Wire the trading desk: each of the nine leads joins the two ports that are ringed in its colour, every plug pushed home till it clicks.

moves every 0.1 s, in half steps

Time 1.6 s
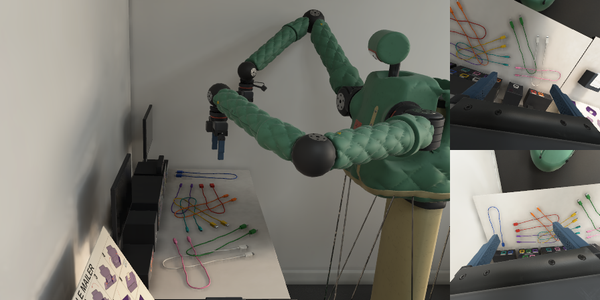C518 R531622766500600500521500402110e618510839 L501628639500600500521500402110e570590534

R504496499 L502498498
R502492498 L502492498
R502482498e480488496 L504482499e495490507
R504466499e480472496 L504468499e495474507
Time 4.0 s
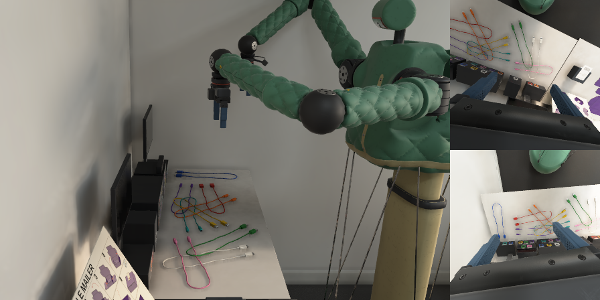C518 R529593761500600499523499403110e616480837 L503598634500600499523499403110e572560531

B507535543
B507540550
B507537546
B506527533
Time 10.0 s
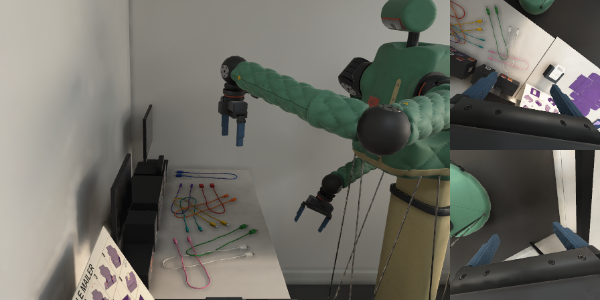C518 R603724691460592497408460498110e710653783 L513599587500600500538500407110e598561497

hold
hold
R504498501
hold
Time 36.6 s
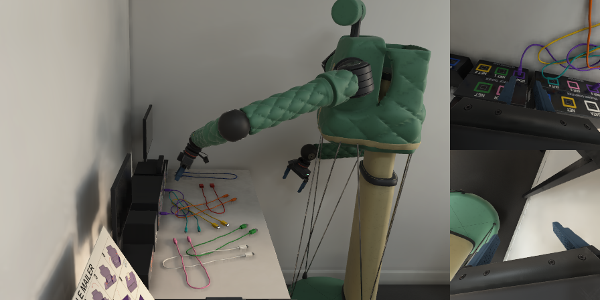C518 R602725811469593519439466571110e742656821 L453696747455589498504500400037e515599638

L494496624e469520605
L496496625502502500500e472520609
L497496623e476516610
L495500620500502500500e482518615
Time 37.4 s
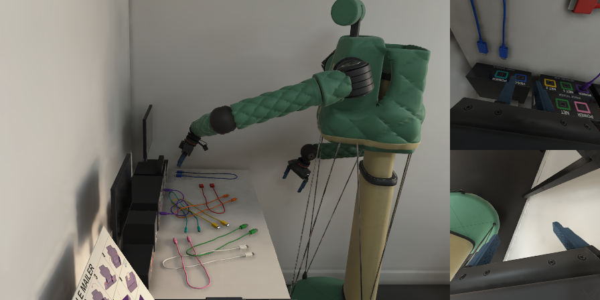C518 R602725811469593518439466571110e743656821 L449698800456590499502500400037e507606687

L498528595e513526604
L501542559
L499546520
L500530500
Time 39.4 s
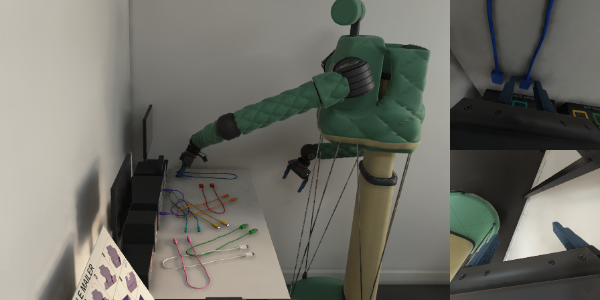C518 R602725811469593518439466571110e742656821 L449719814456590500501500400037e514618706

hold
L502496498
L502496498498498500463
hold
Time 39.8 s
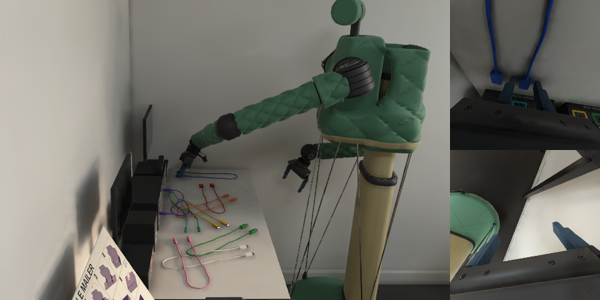C518 R602725811469593518439466572110e743656821 L449719814456590499502500400026e514618706

L502496500500500500500
hold
L501492496
L501472496
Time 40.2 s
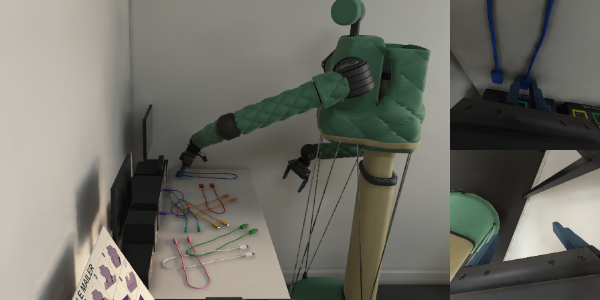C518 R602725811469593518439466571110e742656821 L449719814456590499502500400020e514618706

L501450496
L499428490e482466480
L499418478500498500500e478458469
L494422453500494500500e480462449
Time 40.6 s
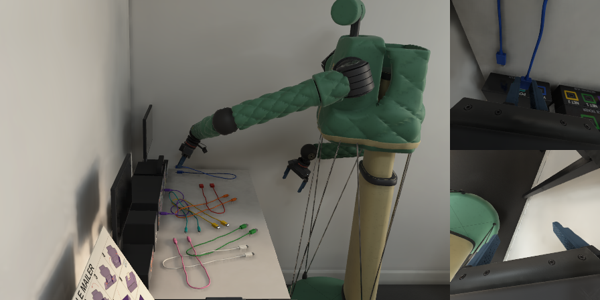C518 R602725811469593518439466571110e743656821 L448706812456590499502500400020e510611700

L492436435500492500500e483468439
L490452438500494500500e488474448
L494466455500496500500
L497480475
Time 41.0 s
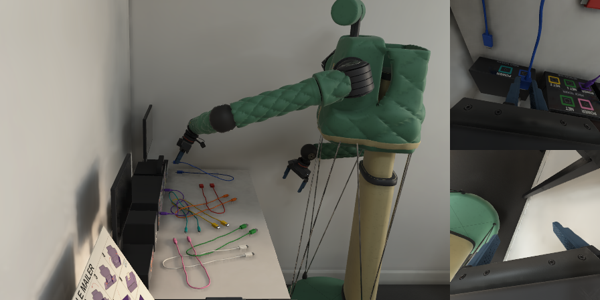C518 R602725811469593518439466571110e743656821 L446695799456590497507500400020e507605688

L501492494500498500500
hold
L502498498
hold
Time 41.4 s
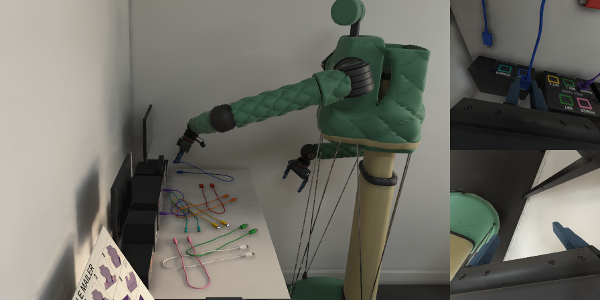C518 R602725811469593518439466572110e743656821 L446695799456590497508500400020e507605687

hold
hold
L502496496
hold
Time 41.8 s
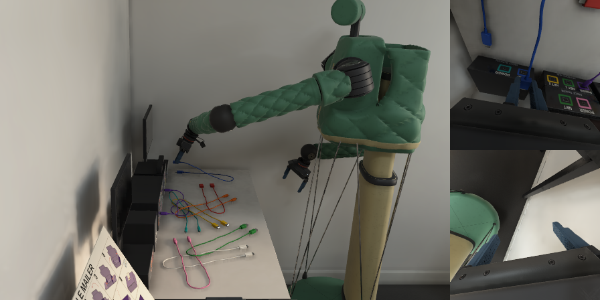C518 R602725811469593518439466571110e743656821 L446694799456590497508500400020e507605687

hold
hold
L498524498
L496552499
L494570499500502500500e513534528
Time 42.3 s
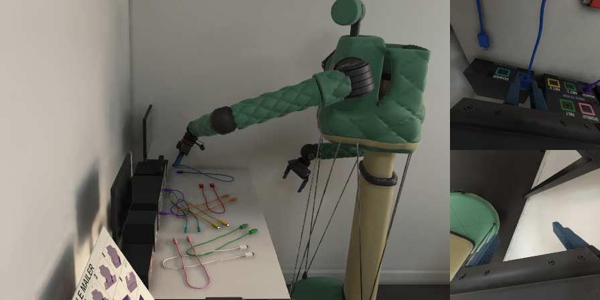C518 R602725811469593518439466571110e743656821 L445700799456590497508500400020e508608689

L490570499
L480550497
L476526495
L476506495
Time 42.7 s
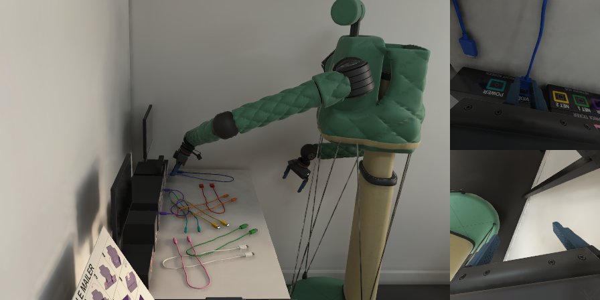C518 R602725811469593518439466572110e743656821 L441712799456590497507500400020e510613693

L482498498
L484496498
L480496497
L478496497
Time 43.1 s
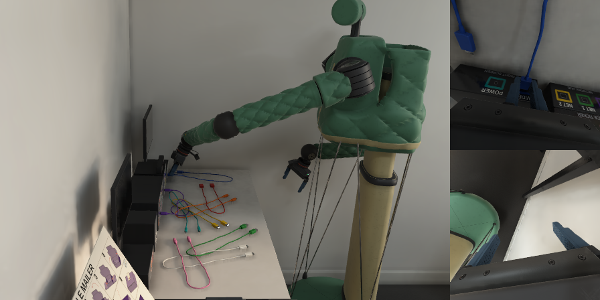C518 R602725811469593518439466571110e742656821 L439712798457590497507499400020e511614695

L476498497
L482496498
hold
L492496497
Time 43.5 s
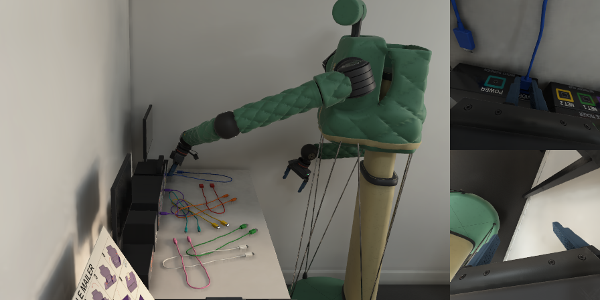C518 R602725811469593518439466571110e742657821 L438712798458591496507499400020e511614696

L500496498e498496500
L502496498
hold
hold
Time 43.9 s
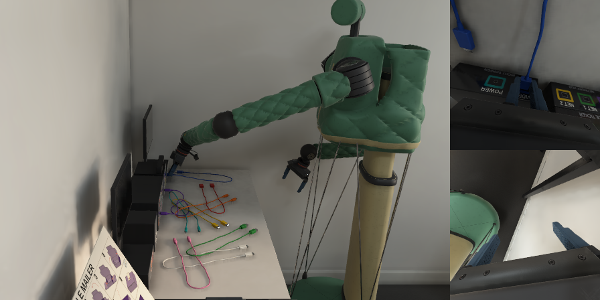C518 R602725811469593518439466571110e742656821 L438712798457590497507500400020e510613695

L502496498500500500513
hold
hold
hold
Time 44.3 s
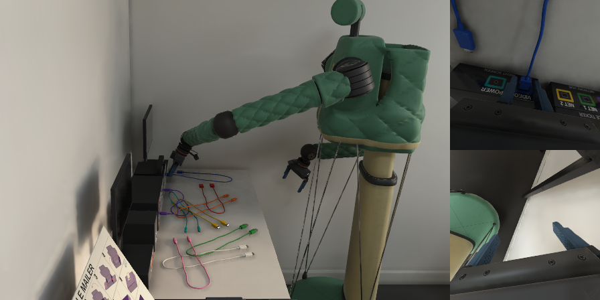C518 R602725811469593518439466572110e742656821 L438712799457590497507499400033e510613695

L502492498
L514472498
L528446500
L540422499e486464470
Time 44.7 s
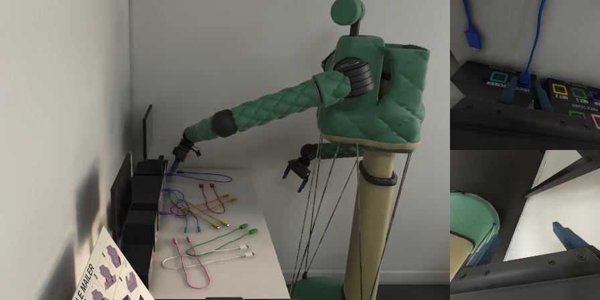C518 R602725811469593518439466571110e743656821 L442705799456590497507500400033e509611692

L548412488500496500500e485458462
L543432449500482500500e491472442
L534470408500470500500e501492426
L525492382500462500500e509502416
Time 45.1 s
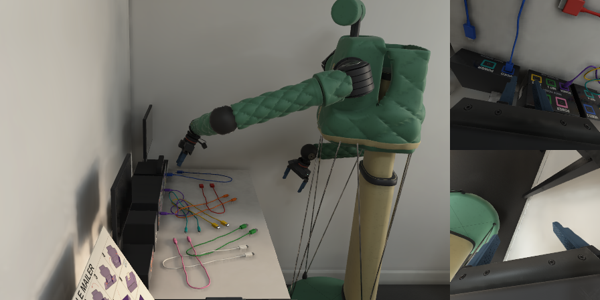C518 R602725811469593518439466571110e743656821 L450694785457590490522500402033e507604678

L522498376500460498500e515508415
L522500376500460498500e517506415
L523500378500460500500e521508416
L523500380500460500500e522508420
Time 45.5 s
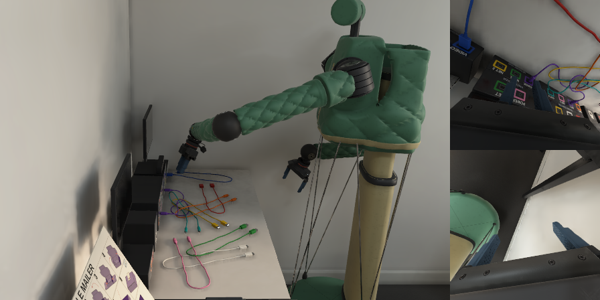C518 R602725811469593518439466571110e743656821 L455694759462590479550501413033e511605659

L524502376498460500500e526508421
L523498378498460500500e528504423
L523498378500460500500e530502421
L521500378500460500500e534502422
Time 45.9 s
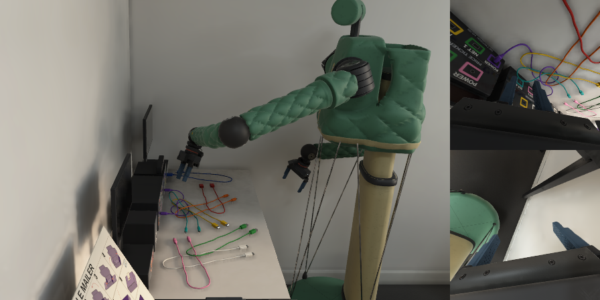C518 R602725811469593518439466571110e742656821 L459694732470590468573501432033e517606640

L523502380498460500500e536502426
L523500380498460500500e538500426
L523498382500460500500e540498426
L523498384500460500500e541496431
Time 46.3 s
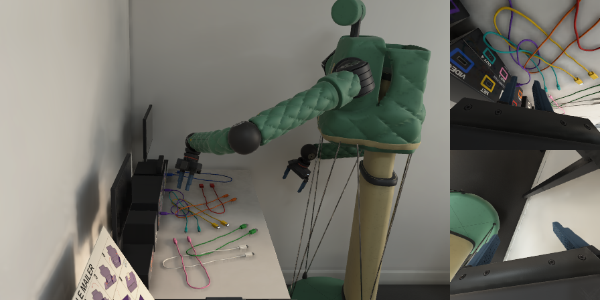C518 R602725811469593518439466571110e742656821 L464695706481590461590501457033e526605623

L523498384498460500500e543494433
L520498386500462500500e544494435
L520498386500462500500e546492435
L523500384498462500500e548492440
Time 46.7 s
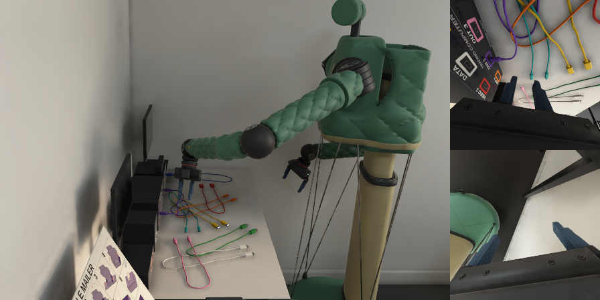C518 R602725811469593519439466571110e742656821 L468695680493590457599500485033e536604607

L522502388498462500500e547492443
L518522404500468500500e539500459
L515544431500476500500e527514479
L509554461498486500500e512520498
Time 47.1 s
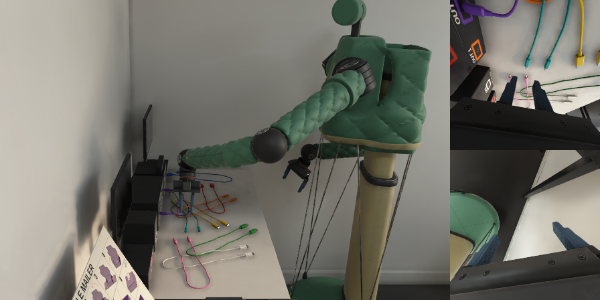C518 R602725811469593519439465571110e742656821 L472702661503590456600500507033e545604598

L503550488e501522510
L502530502
L502506502
hold
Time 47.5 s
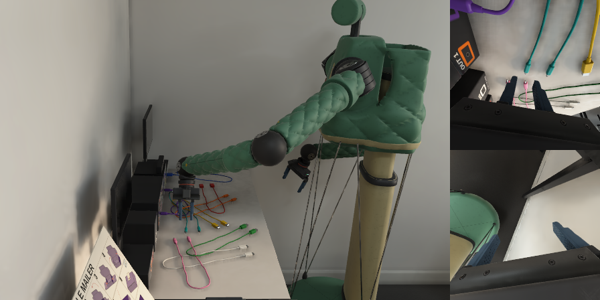C518 R602725811469593518439466571110e742656821 L472708661503590456600500508033e545606599

hold
hold
hold
L501498504
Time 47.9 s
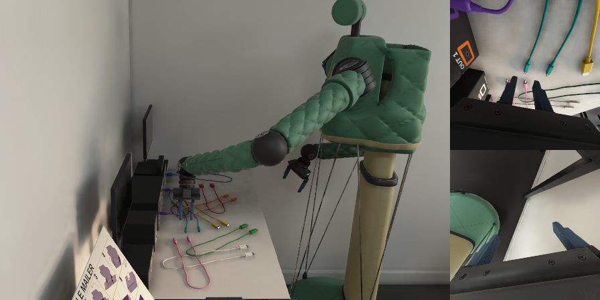C518 R602725811469593519439466571110e742656821 L472708661503590456600500507033e545606599

L501496508
hold
hold
hold
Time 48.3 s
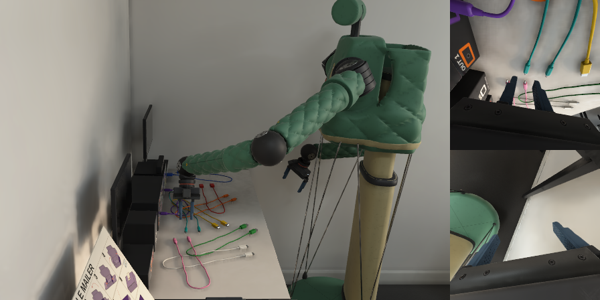C518 R602725811469593519439466571110e742656821 L472708661503590456600500507033e545607599

L502520500502500500495
L502542500
L502550498
L500544498e494518515
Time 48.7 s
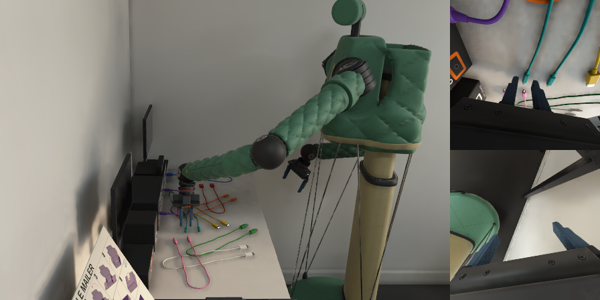C518 R602725811469593519439466571110e742656821 L472717661503590457600500507028e545610601

L502526498
hold
L502496502
hold
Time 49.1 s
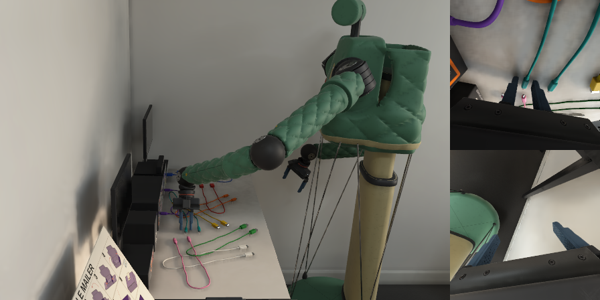C518 R602725811469593519439466571110e742656821 L472719661503590457600500507028e545611602

L502496502500500500472
L502496502
hold
hold
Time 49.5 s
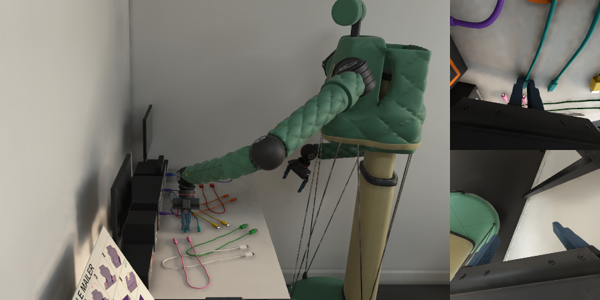C518 R602725811469593519439466571110e742656821 L472719661503590457600500507011e545611602

L502492502
L502470502
L502442502
L502420502500502500500
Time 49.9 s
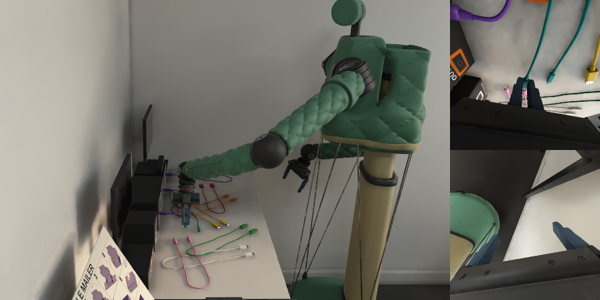C518 R602725811469593519439466571110e742656821 L472711661503590457600500507011e545609600

L499412508500508500500e498462484
L492420533498524500500e484464498
L481434558498544500500e474472513
L476454576498558500500e471484523
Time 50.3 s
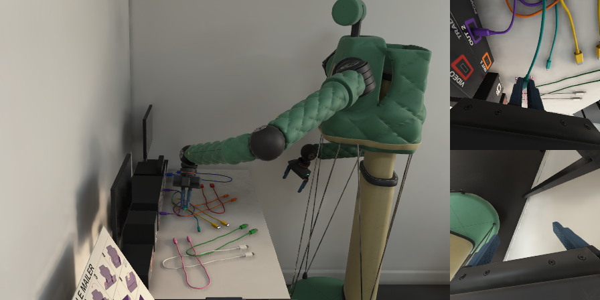C518 R602725811469593519439466571110e742656821 L469696669493590457599500483011e543602599

L471462585500564500500e468484526
L473472587500566500500e468488528
L473478585500566500500e470486527
L473484585502566500500e472490529
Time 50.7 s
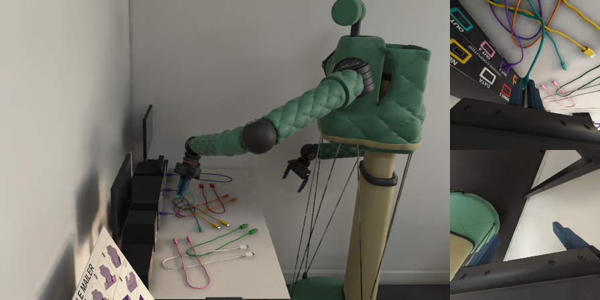C518 R602725811469593519439466571110e742656821 L462691688473590465579500438011e537598604

L473492585502566500500e474494529
L473500585500564502500e474496531
L475506586500564502500e474498533
L473508585500566500500e474498533
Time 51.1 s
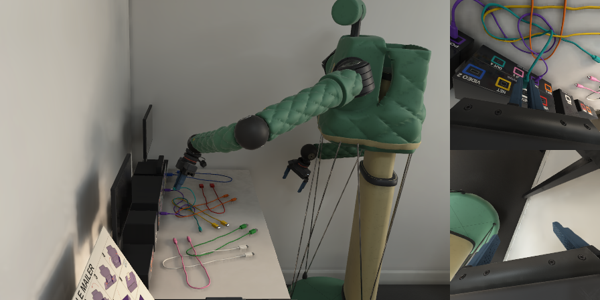C518 R602725811469593519439466571110e742656821 L456692706460590482540500408011e531597611

L476510582502562500500e476498531
L480508566502550500500
L488506547500536500500
L495502526500520500500
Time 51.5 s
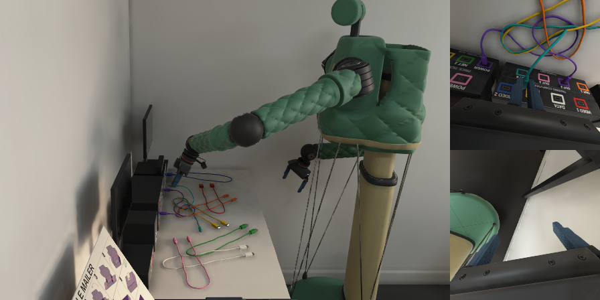C518 R602725811469593519439466571110e742656821 L452695719457590497508500400011e527596616

hold
hold
hold
hold
L498524502500500502500
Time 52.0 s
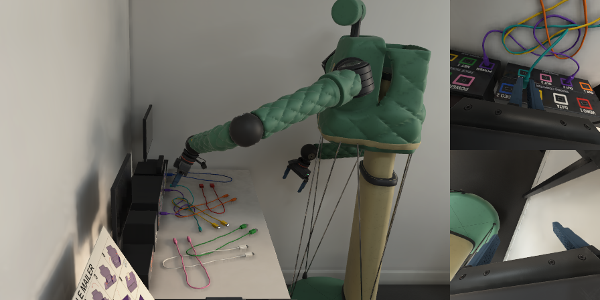C518 R602725811469593519439466571110e742656821 L452695719456590497507500400011e527596617

L496552501e497528520
L494570501499498504500e499540524
L490570499499498504500e499538524
L482552498499500504500e495526524
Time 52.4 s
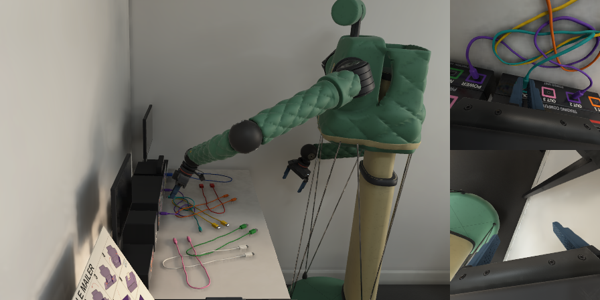C518 R602725811469593519439466571110e742656821 L449711719455589497507500400011e526604621

L474524499
L478506499
L484498500
L484494500
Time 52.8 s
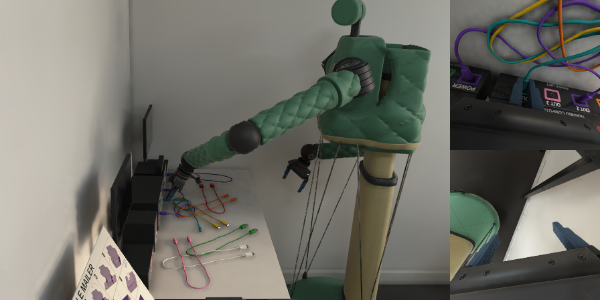C518 R602725811469593519439466571110e742656821 L445712718454589497507500400011e525605623

L478496499
L478496499
L480498499
L480498499
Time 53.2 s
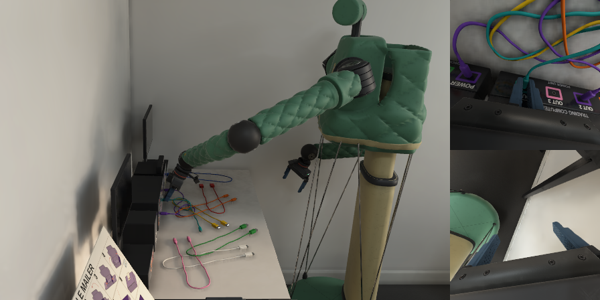C518 R602725811469593519439465571110e742657821 L444712718456590497507500400011e525605624

L482498500
L490498501
L500498502
hold
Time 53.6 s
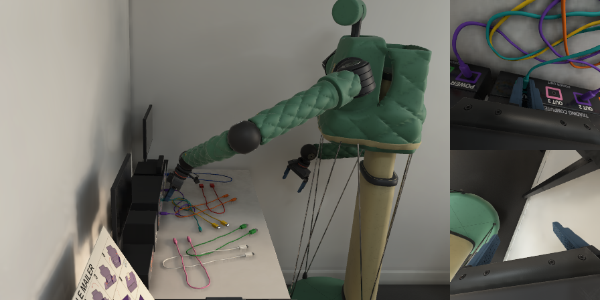C518 R602725811469593519439466571110e742657821 L444712718455589497507500400011e525606624

hold
L500496502
hold
L500496502500500502517
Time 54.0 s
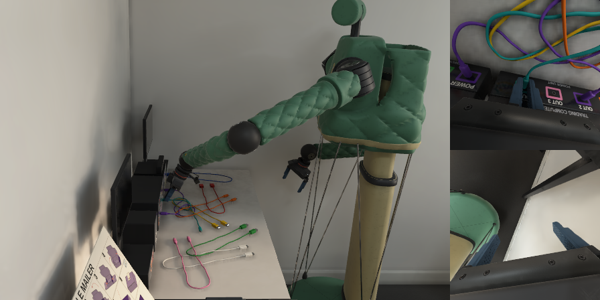C518 R602725811469593519439466571110e742656821 L444712718454589497507500400011e525606624

hold
hold
L502498502
L506494503
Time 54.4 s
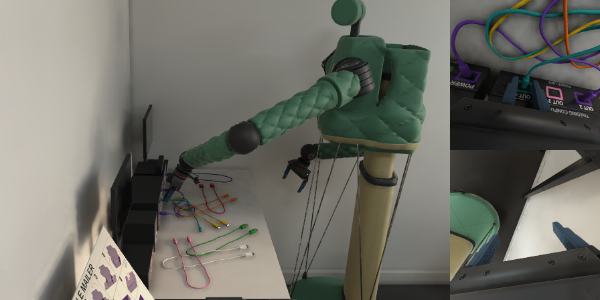C518 R602725811469593519439466571110e742656821 L443713718454589497507500400028e525606624

L518472502e499486492
L532444502e501470480
L542418501500498500500
L551408494500490500500
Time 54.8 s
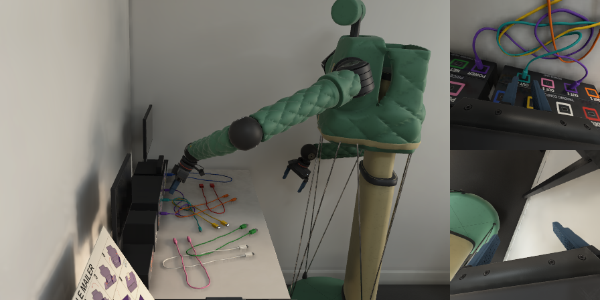C518 R602725811469593518439466571110e742656821 L450700718454589496509500400028e526600619

L552436468500468500500e516484468
L550470442500446498500e520500472
L547494429500436498500e521514478
L547500427500432498500e523518479
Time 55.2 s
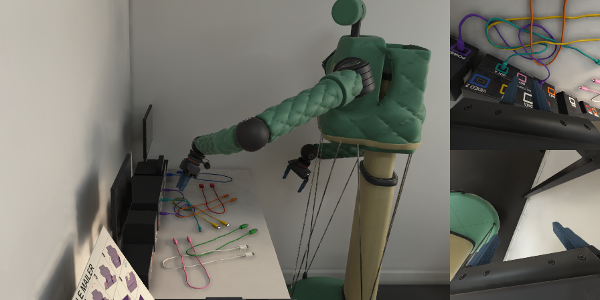C518 R602725811469593519439466571110e742656821 L461694706459589480546501411028e531599612

L548500425500430500500e523518479
L548500423498430500500e523516479
L545498427500432500500e525514477
L545500427500434498500e527514475
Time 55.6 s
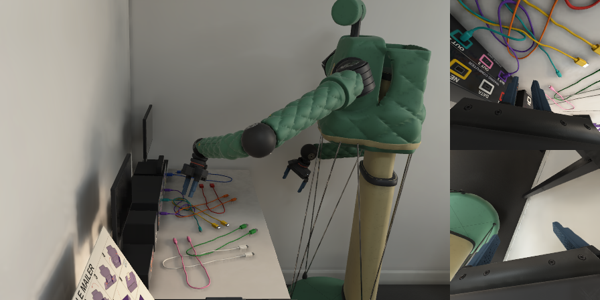C518 R602725811469593518439466571110e742656821 L471694689475589462584501446028e537602606

L547500427500432498500e530512473
L547500427500432500500e532512472
L545498427500432500500e534508468
L547504427500434500500e536508468
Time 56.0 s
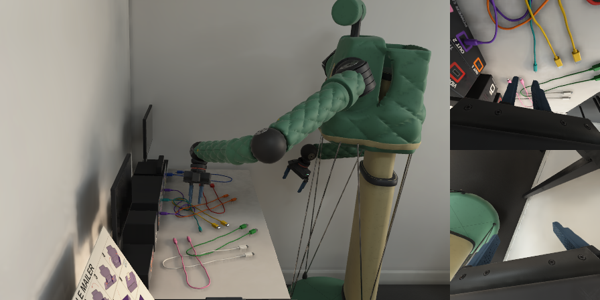C518 R602725811469593519439466571110e742656821 L480695673497590456600501494028e545604598

L540522441500442500500e531514478
L535544450500452500500e526522487
L519554474500474500500e512526502
L507550493500492500500e500524512
